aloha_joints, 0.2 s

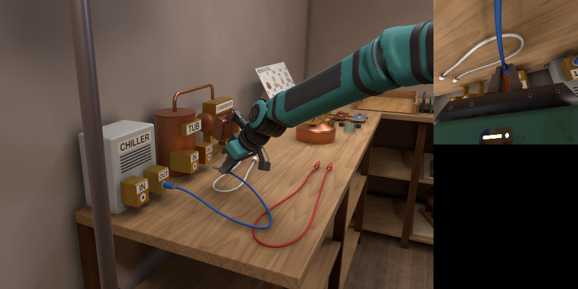R joints 55 0 116 25 27 -36, 494 -548 56, 50 -40 -77, 62 79 0, 14. Camera 441 475 443, 7 -95 -29, -100 -8 -1
[0.961, 0.004, 2.031, 0.429, 0.465, -0.621, 0.13]

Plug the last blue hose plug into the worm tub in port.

[0.996, 0.057, 1.978, 0.661, 0.575, -0.999, 0.00]
